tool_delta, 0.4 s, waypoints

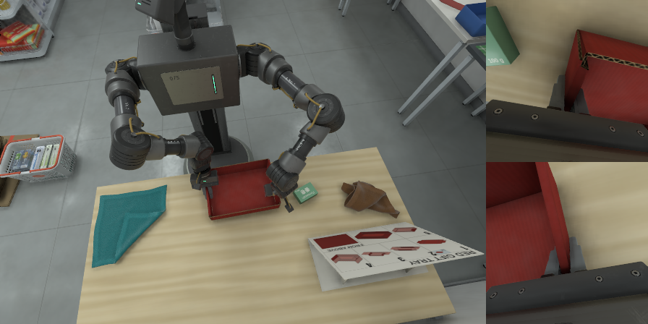R -173 970 330, 7 89 -44, -99 0 -15, 10. L 119 962 347, -4 97 25, -99 0 -17, 9. Base. Camera 995, -2 89 45, 100 2 0

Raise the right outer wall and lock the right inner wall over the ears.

R496501518499507500499 L502501500500500501495 B501500500
